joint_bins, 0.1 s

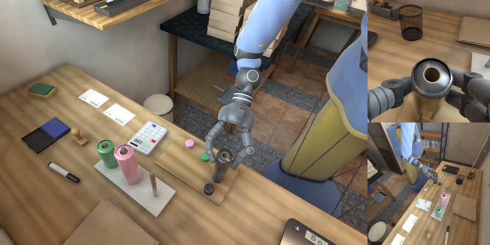R joints 150 33 108 139 71 -16 -167, 471 -655 1028, 80 -5 -59, -7 -100 0, 40, tips 0 -31 175, 15 31 177, -15 33 178. Torso joints 658. Base. Camera 817 -704 1572, -63 -16 -76, -28 96 4

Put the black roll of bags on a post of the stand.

130 119 123 128 128 130 138 41 128 128 128 128 128 128 128 127 128 128 128 128 128
